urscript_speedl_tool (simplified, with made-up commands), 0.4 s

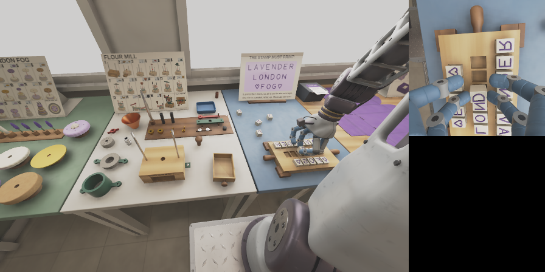R 378 427 327, -12 99 -10, -8 9 99, 33, tips 18 -25 130, 18 24 131, -18 22 148, -18 -18 147. Base. Camera 489, 0 73 68, 100 0 0

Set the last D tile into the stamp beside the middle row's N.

speedl(in_tool([-0.008, 0.003, 0.011, -0.02, 0.03, -0.04]), a=5)
rq_move(188)
set_thumb([0.000, 0.000, 0.000])
set_index([0.000, 0.000, 0.000])
set_middle([0.000, 0.000, 0.000])
set_ring([0.000, 0.000, 0.000])
set_base([0.000, 0.000, 0.000])
